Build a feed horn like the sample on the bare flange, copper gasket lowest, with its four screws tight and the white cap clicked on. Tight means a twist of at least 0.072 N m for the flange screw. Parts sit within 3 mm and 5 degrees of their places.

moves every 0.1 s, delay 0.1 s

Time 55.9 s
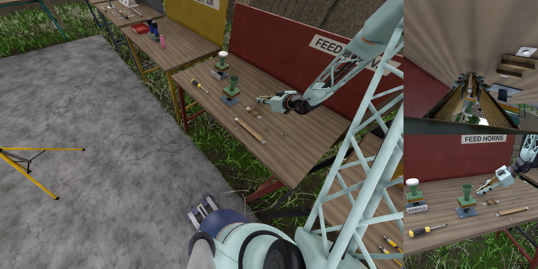C557 R605667435471559576416522451008e613505340

R488486507517471484500
R487488508518471484500
R486488508519472485500
R486489509520472485500
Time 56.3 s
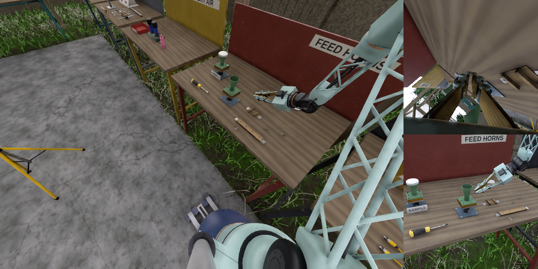C557 R600662438454550573451554432008e618508339

R486490509521472485500
R487491509522472485500
R487491509522473485500
R487491509522474486500
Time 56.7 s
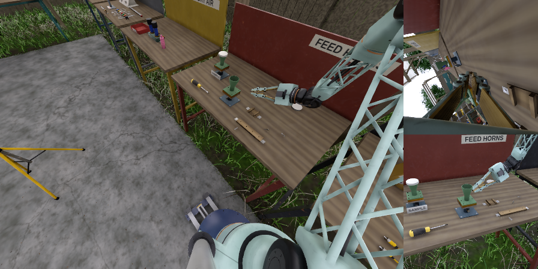C557 R594657442436542564496581442008e622515342

R486492509523474486500
R487492509523474487500
R486493509523475487500
R487493509523474487500
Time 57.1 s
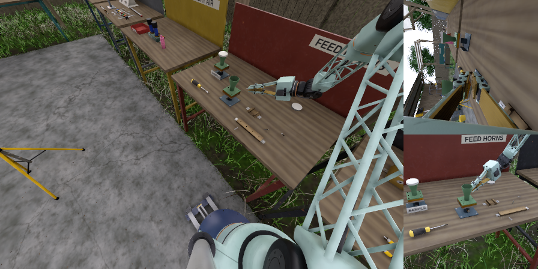C557 R588653446422539548532592478008e623522346

R486493509523474488500
R487493509523474489500
R487493509523475489500
R487494509523474489500
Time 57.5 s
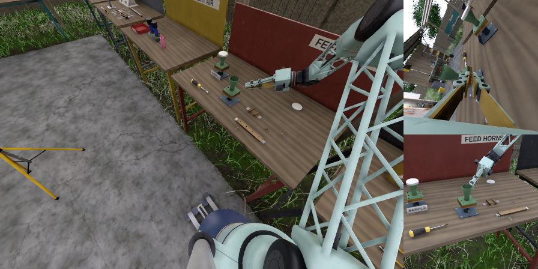C557 R582650450414542528549583527008e620529352

R487494509523474489500
R486495509522473490500
R486495508522473490500
R486495509521472490500
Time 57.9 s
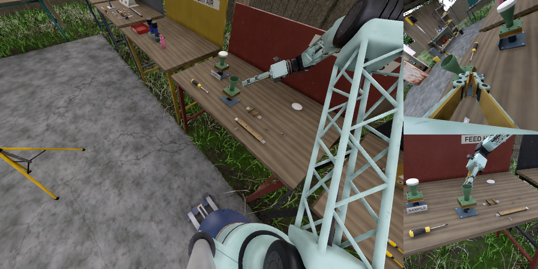C557 R577648453414551507540558571008e613535358

R486495508521471491500
R485497509520471491500
R485496509519470491500
R485497509517469491500
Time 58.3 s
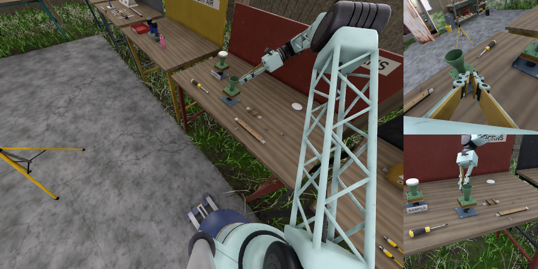C557 R571645457424563488507527596008e603542365

R484498509516469492500
R484500507514470493500
R485501506512472493500
R487502505510476494500
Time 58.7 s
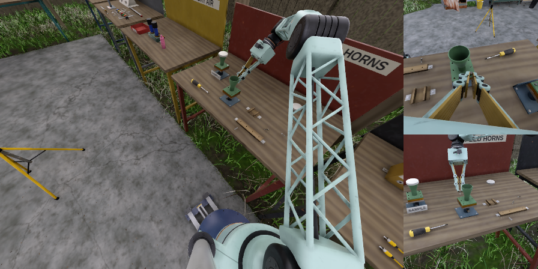C557 R564645461442577473464506593008e590550372

R490503503507480495500
R494503502505486497500
R495502501502492498500
R498500500501497499500
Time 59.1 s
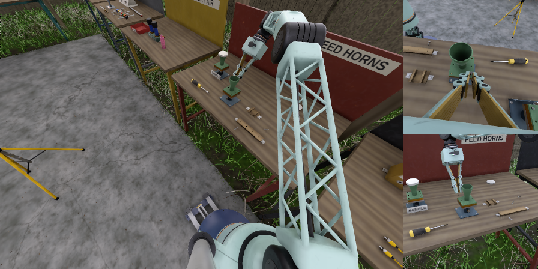C557 R561646462455583467440500580008e580555375

R499501500
hold
hold
hold
R500501499
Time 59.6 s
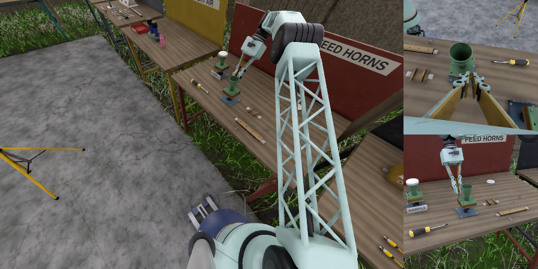C557 R560646462456583466439500579008e579556375

R499503499
R499505499
R499506499500499500500
R500505500
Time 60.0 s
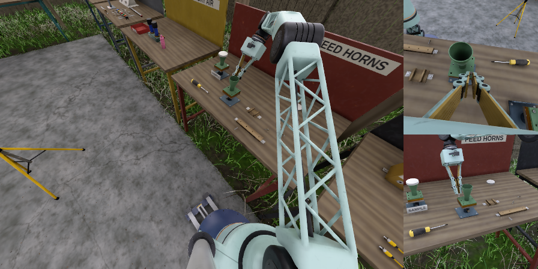C557 R560647462456583466439500580008e579555375

R500505500
R500506500
R500506500
R500506501
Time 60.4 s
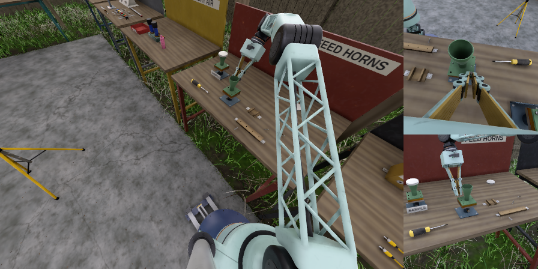C557 R560649462457583466439500579008e578557376

R500505500
R499504500
hold
hold
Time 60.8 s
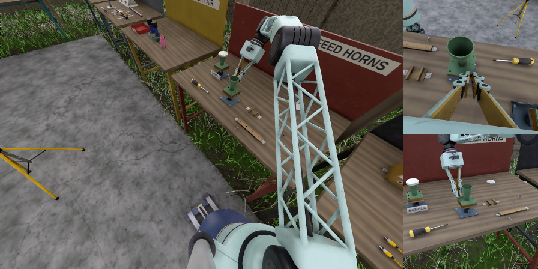C557 R560652462456583466439500579008e578558376

hold
R500500501503495497500
R499500501506489494500
R496499501510482489500
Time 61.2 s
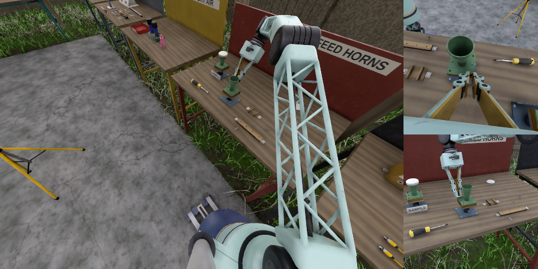C557 R560652462458584466437500577008e577557376

R495498501514477486500
R494497501517474486500
R495497501518474487500
R495497500515479490500
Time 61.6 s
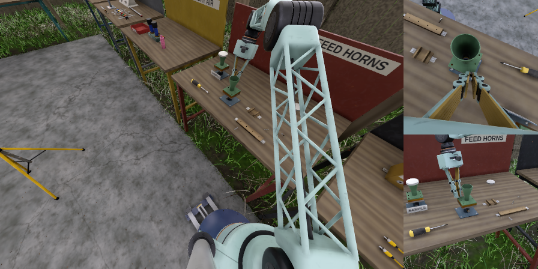C557 R558651462481594473416498554008e565539372

R496496499511486494510
R498497500504494500505
hold
R501500501499500501500
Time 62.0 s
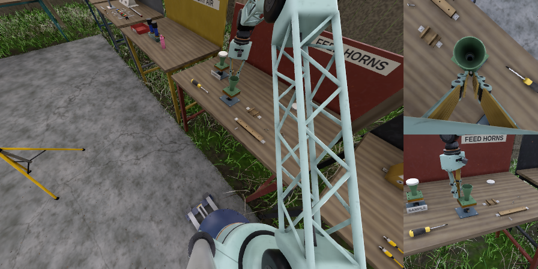C557 R557650462497599488406501533018e557521364

hold
R499502500
R500504500
R500505500
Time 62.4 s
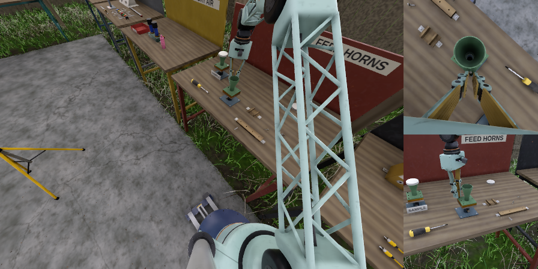C557 R557651462496599487406501533013e557522364

R501503500
R500503500
hold
hold
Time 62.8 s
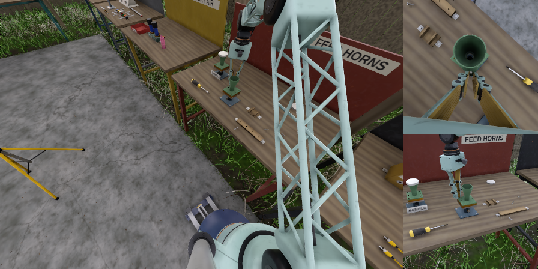C557 R557651462496599487406500533013e557522364

R500501500
R499499500
R496499502
R492499501
R489498492
R489497482
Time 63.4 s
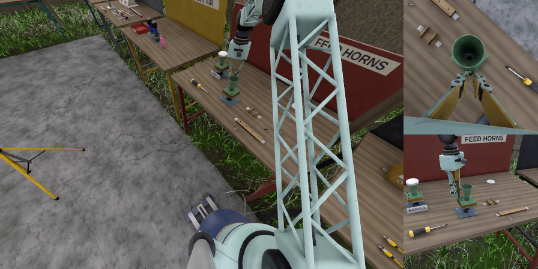C557 R556651462496599487405501533016e556523364

R498497483
R510499492
R514501506
R510502517
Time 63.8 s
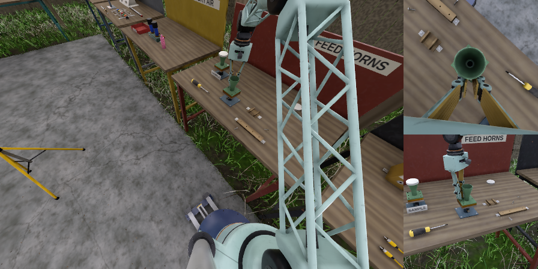C557 R557650457496599487406501533015e557516361

R499503518
R489502509
R485499494
R489497483
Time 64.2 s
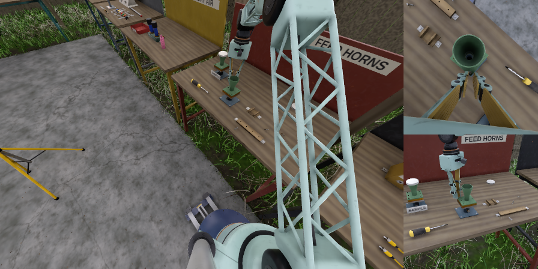C557 R556651462496599486406501533016e557523364

R498497482
R509498491
R514501506
R510503517
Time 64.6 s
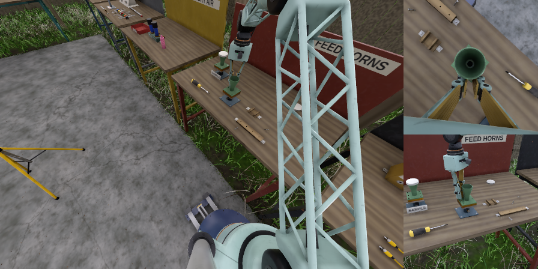C557 R557650457496599488406500533015e557516361

R500504518
R489502509
R485498494
R488497482
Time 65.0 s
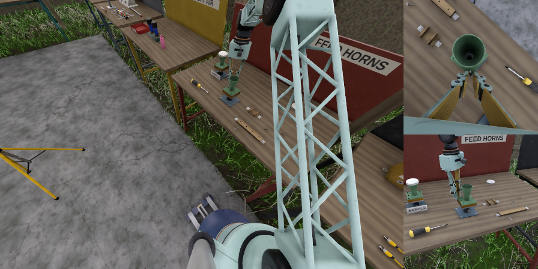C557 R556651462496599486406501533016e557523364

R498497483
R510498491
R514501506
R510502517
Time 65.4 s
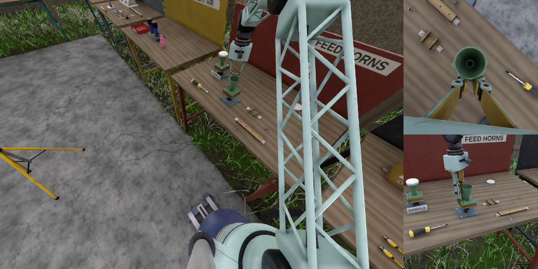C557 R557650457496599487406500533015e557516361

R500503518
R489502508
R485499494
R489498483
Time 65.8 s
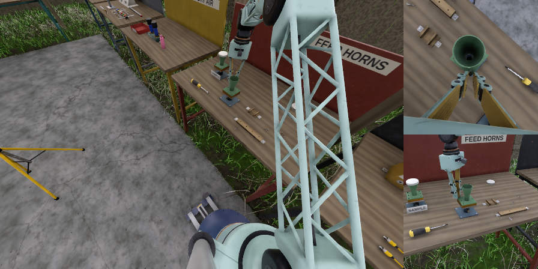C557 R556651462496599486406501533016e557523364

R498497483
R509499491
R514502506
R510503517
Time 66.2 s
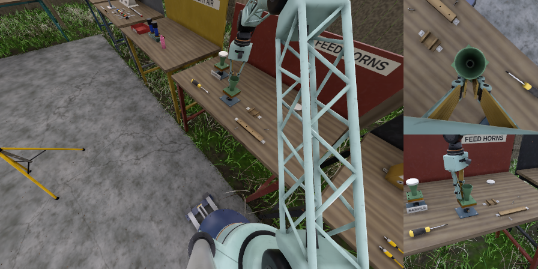C557 R557650457496599488406500533015e557516361

R500503517
R490502508
R485499494
R489498483
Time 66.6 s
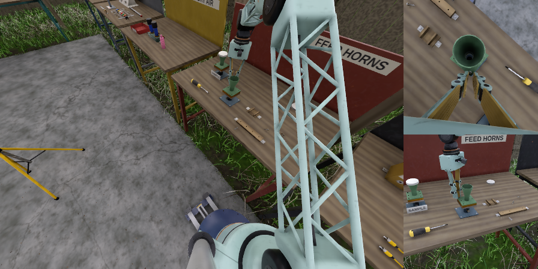C557 R556651462496599486406501533016e557523364

R498497484
R508498491
R513501506
R511502516
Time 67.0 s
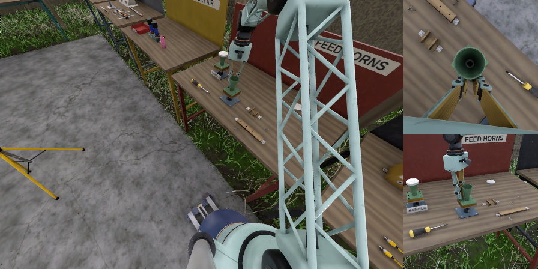C557 R557650457496599488406501533014e557516361

R504500515
R496496507
R490495503
R489499503
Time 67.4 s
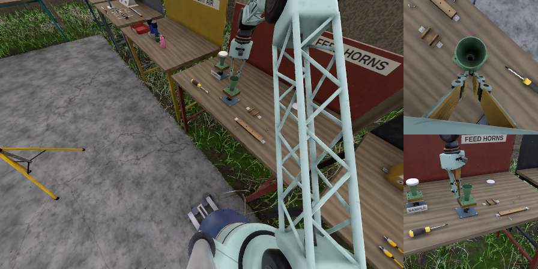C557 R557649462495599487406500533013e558522364

R493504503500500500500
R498506501
R500505500
hold
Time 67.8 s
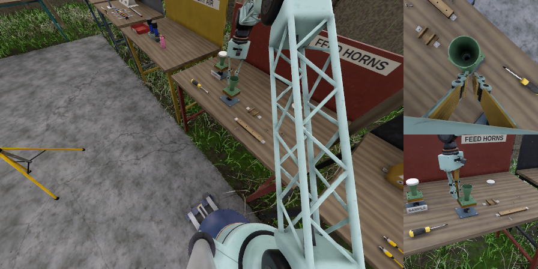C557 R554650463496599487406500533013e556523365

hold
R500500500
R501498500
R505497498
R510499497
R508503498
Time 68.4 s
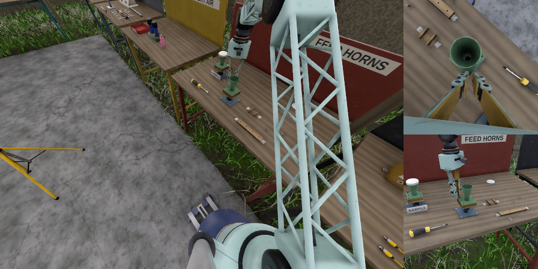C557 R556649462496599487406500533013e556522364

R502506501
R495504503
R492501501
R489499492
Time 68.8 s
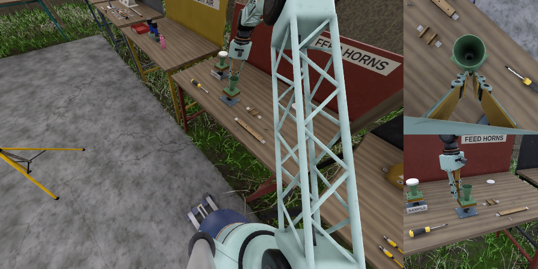C557 R556651463496599487406500533015e557523364

R489498483
R498497483
R509498491
R514501506
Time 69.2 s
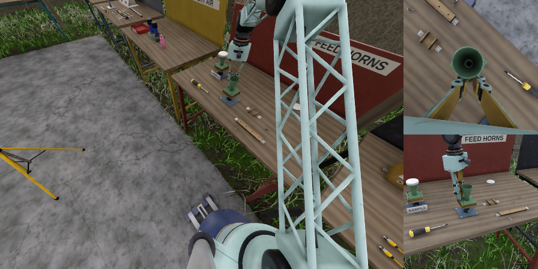C557 R555650457496599487406501533013e556517361

R510502517
R499503518
R489502508
R485499494
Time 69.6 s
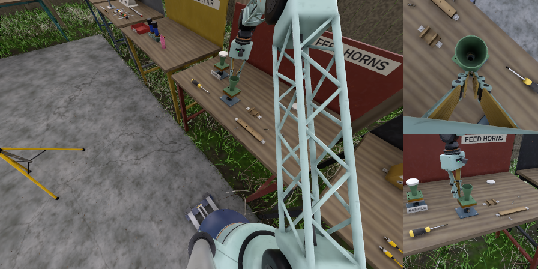C557 R557651462495599486406500533013e558522364

R489498483
R498497483
R509498491
R514501506
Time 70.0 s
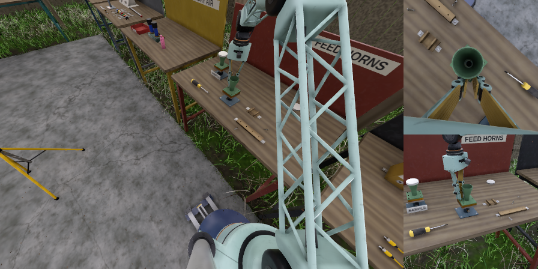C557 R555650457496599487406501533013e556517361

R510503517
R500503518
R490503509
R486500494
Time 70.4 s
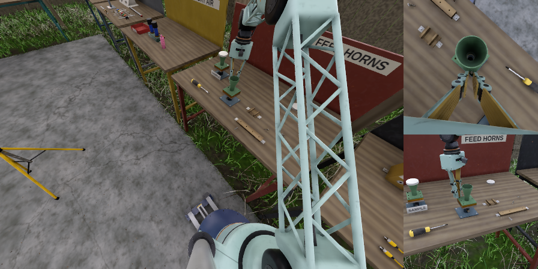C557 R557651462495599486406500533013e558522364

R489498483
R498498483
R508498491
R513501506
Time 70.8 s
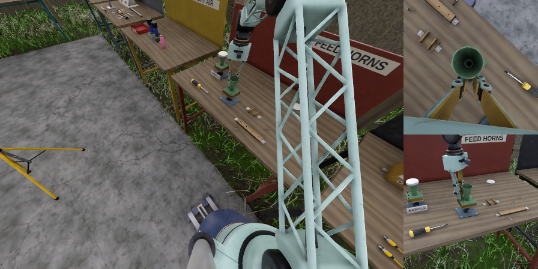C557 R556650457496599487406501533013e556517361

R509502517
R500503517
R490502508
R487500494
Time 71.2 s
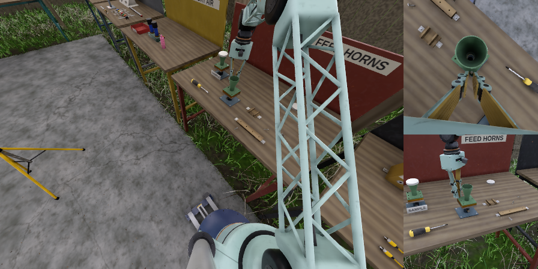C557 R557651462495599486406500533013e558522364

R490498483
R498498483
R508498492
R512501507
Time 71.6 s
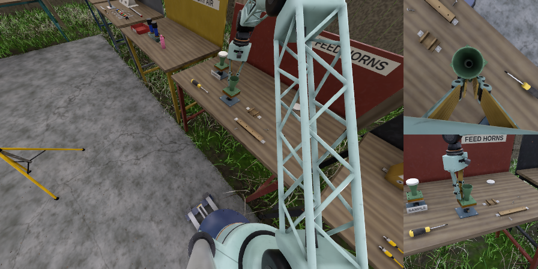C557 R555650457496599487406501533013e556517361

R510502517
R503500515
R495497506
R489496503
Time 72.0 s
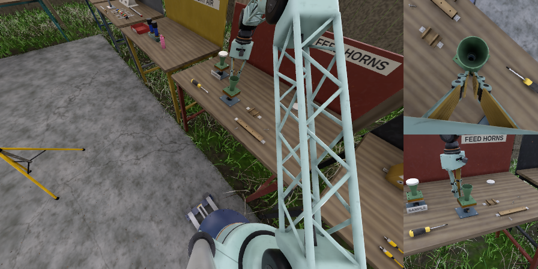C557 R558650462495599486406500533013e558522364

R489499503
R493504502
R498506501
hold
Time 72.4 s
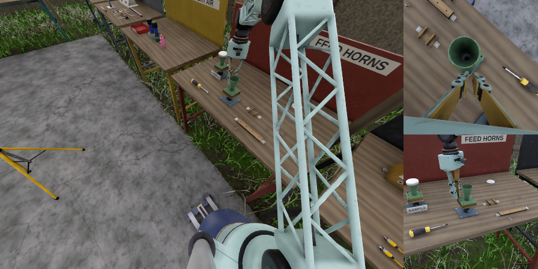C557 R554650463496599487406500533013e556522364

hold
R501499500
R501496500
R505496498
R509499497
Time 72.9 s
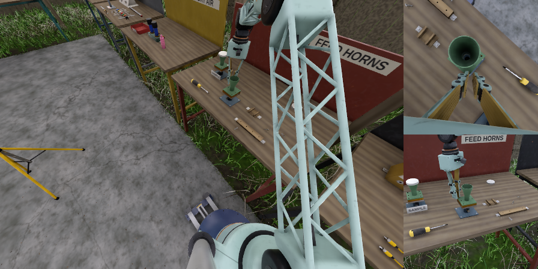C557 R554650463496599487406500533013e556522364

R508503499
R503506501
R496505502
R493502500
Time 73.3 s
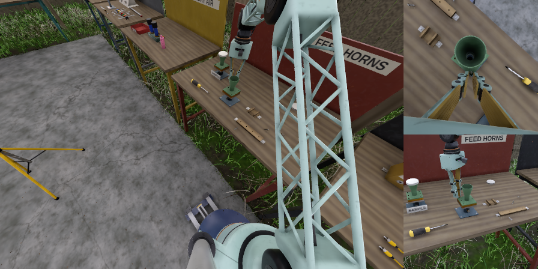C557 R557651462495599487406500533013e558522364

R491498491
R490497482
R498497484
R507498492
